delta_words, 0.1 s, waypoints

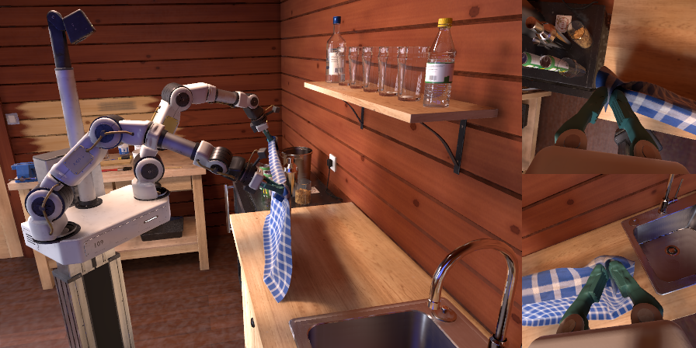R 42 404 1057, 87 48 4, 4 0 -100, 2. L 26 381 1615, 42 86 29, 10 27 -96, 2. Camera 1678, -1 32 95, 100 3 0

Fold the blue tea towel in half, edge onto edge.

R right 38 down 33 away 1 tipright 8 close 2 L right 39 down 30 away 2 tipaway 1 tipright 1 close 2
